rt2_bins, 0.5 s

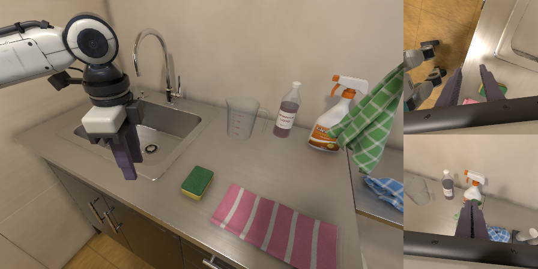R 493 -373 1290, 73 -23 -65, -30 -96 0, 2. L 448 154 1068, 0 0 -100, 100 0 0, 40. Base. Head 0 37. Camera 157 0 1377, 80 0 -60, 0 -100 0

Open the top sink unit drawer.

0 128 128 128 128 128 128 248 128 128 128 128 128 128 176 128 128 128 128 128
